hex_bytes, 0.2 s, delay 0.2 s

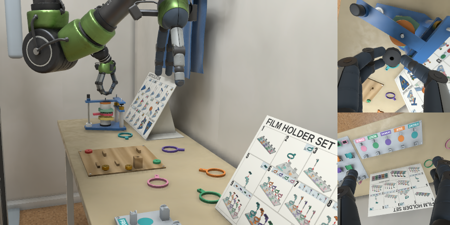R 7 80 722, -1 100 0, -21 -1 98, 126, tips 0 -75 146, 12 74 147, -12 74 147. L -293 291 1757, -1 100 -5, 69 4 72, 24, tips 0 19 144, 12 -22 146, -12 -22 146. Base. Camera 481, 1 22 98, 100 -3 0

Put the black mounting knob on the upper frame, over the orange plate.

8008047FF8008008000008008008008008008008008008008128138587FA7F67DCEBE800800800800800800800800800800800800
